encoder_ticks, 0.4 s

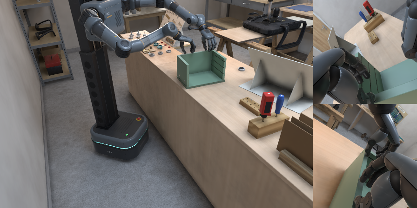R joints 53 21 -60 89 26 -60 45, 613 111 196, 13 8 -99, 84 52 15, 28, tips 17 26 123, 26 70 124, 6 70 124, -15 71 121. L joints 77 54 -87 73 103 -27 -11, 737 185 197, 13 -8 -99, -77 62 -15, 29, tips 17 -25 123, 26 -70 125, 6 -70 124, -15 -70 121. Torso joints 687. Base. Camera 1067 -1478 814, -35 77 -54, 92 38 -6
2654,2281,1366,3065,2349,1360,2556,28,17,26,123,26,70,124,6,70,124,-15,71,121,2922,2667,1053,2880,3225,1739,1925,29,17,-25,123,26,-70,125,6,-70,124,-15,-70,121,687,0,0,2048

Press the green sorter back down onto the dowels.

2643,2267,1350,3025,2338,1390,2560,50,22,4,125,25,70,124,6,71,124,-15,71,121,2912,2662,1049,2879,3228,1735,1920,36,21,-18,125,25,-70,125,6,-71,124,-14,-70,121,684,0,0,2048
